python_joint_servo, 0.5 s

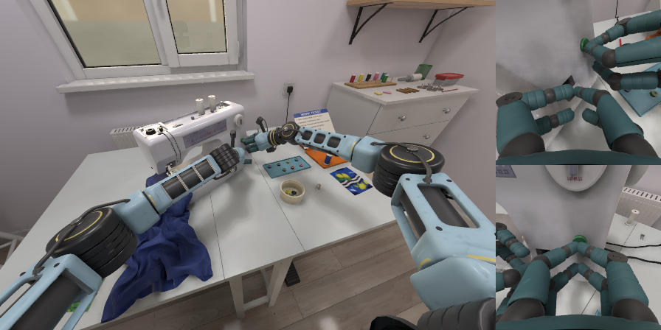R joints 92 40 -104 65 -45 25 -134, 726 -176 872, 65 57 -49, 66 -75 0, 0, tips 19 -4 129, 19 4 128, -19 4 130, -19 -4 130. L joints 75 -3 -78 59 -151 51 -38, 682 -125 854, 78 -31 -54, -37 -93 0, 0, tips 2 0 132, 19 -13 106, -19 -13 105, -19 13 105. Torso joints 542. Base. Head -15 39. Camera 133 -25 1254, 75 -20 -63, -26 -97 0
right.servo_j([1.612, 0.705, -1.815, 1.128, -0.787, 0.444, -2.344])
right.gripper.move(0.000)
right.move_thumb(0.019, -0.004, 0.129)
right.move_index(0.019, 0.004, 0.128)
right.move_middle(-0.019, 0.004, 0.130)
right.move_ring(-0.019, -0.004, 0.130)
left.servo_j([1.311, -0.048, -1.355, 1.035, -2.635, 0.889, -0.660])
left.gripper.move(0.000)
left.move_thumb(0.002, 0.000, 0.132)
left.move_index(0.019, -0.013, 0.106)
left.move_middle(-0.019, -0.013, 0.105)
left.move_ring(-0.019, 0.013, 0.105)
torso.move(0.542)
base.move(0.000, 0.000, 0.000)
head.move(-0.259, 0.682)

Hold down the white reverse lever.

right.servo_j([1.608, 0.686, -1.812, 1.104, -0.784, 0.452, -2.346])
right.move_thumb(0.018, 0.030, 0.100)
right.move_index(0.019, -0.039, 0.081)
right.move_middle(-0.019, -0.040, 0.079)
right.move_ring(-0.019, 0.040, 0.079)
left.servo_j([1.309, -0.054, -1.356, 1.012, -2.628, 0.884, -0.668])
left.move_thumb(-0.001, -0.003, 0.130)
left.move_middle(-0.019, -0.013, 0.106)
left.move_ring(-0.019, 0.013, 0.106)
